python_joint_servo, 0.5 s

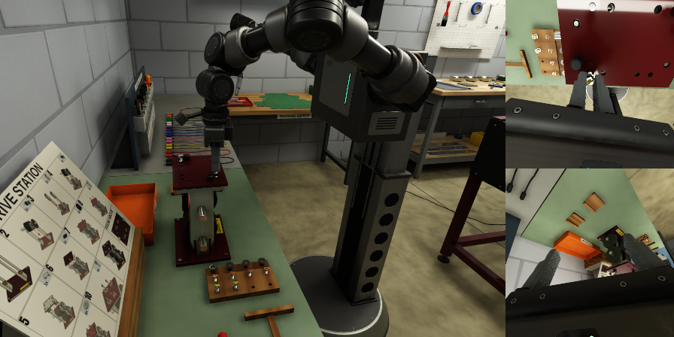R joints 119 70 -99 125 -70 19 95, 454 -333 1123, 25 40 -88, -85 53 0, 100. L joints 118 20 -126 94 -62 25 -30, 565 204 1039, 0 0 -100, -20 -98 0, 12. Torso joints 764. Camera 667 950 1394, -24 -87 -43, -97 24 4
right.servo_j([2.081, 1.225, -1.728, 2.185, -1.224, 0.327, 1.652])
right.gripper.move(0.100)
left.servo_j([2.057, 0.342, -2.207, 1.632, -1.090, 0.431, -0.529])
left.gripper.move(0.012)
torso.move(0.764)

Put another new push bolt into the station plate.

right.servo_j([2.079, 1.224, -1.729, 2.185, -1.223, 0.325, 1.651])
left.servo_j([2.062, 0.341, -2.223, 1.636, -1.071, 0.436, -1.769])
left.gripper.move(0.000)
